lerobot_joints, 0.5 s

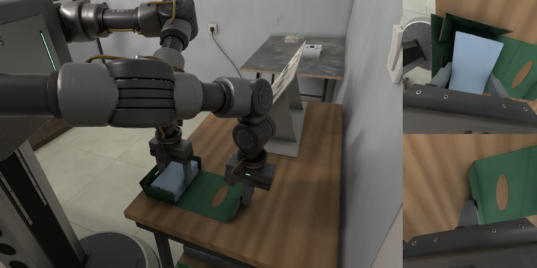R joints 86 -5 -118 44 -68 19 76, 621 -70 20, -5 2 -100, -92 38 5, 0. L joints 92 -2 -115 102 -65 -3 80, 422 10 32, 0 0 -100, 92 -38 0, 73. Torso joints 713. Camera 568 -558 536, -9 84 -54, 100 6 -7
{"right_j1.pos": 86.1, "right_j2.pos": -5.1, "right_j3.pos": -117.6, "right_j4.pos": 44.2, "right_j5.pos": -68.4, "right_j6.pos": 19.1, "right_j7.pos": 75.8, "right_grip.pos": 0, "left_j1.pos": 91.6, "left_j2.pos": -1.7, "left_j3.pos": -114.9, "left_j4.pos": 101.9, "left_j5.pos": -65.1, "left_j6.pos": -3.4, "left_j7.pos": 79.9, "left_grip.pos": 67, "t1.pos": 713.3}

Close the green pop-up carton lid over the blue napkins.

{"right_j1.pos": 86.1, "right_j2.pos": -5.0, "right_j3.pos": -117.5, "right_j4.pos": 44.5, "right_j5.pos": -68.4, "right_j6.pos": 18.9, "right_j7.pos": 76.0, "right_grip.pos": 0, "left_j1.pos": 94.3, "left_j2.pos": -1.0, "left_j3.pos": -112.7, "left_j4.pos": 104.5, "left_j5.pos": -66.6, "left_j6.pos": -1.7, "left_j7.pos": 81.8, "left_grip.pos": 74, "t1.pos": 713.4}
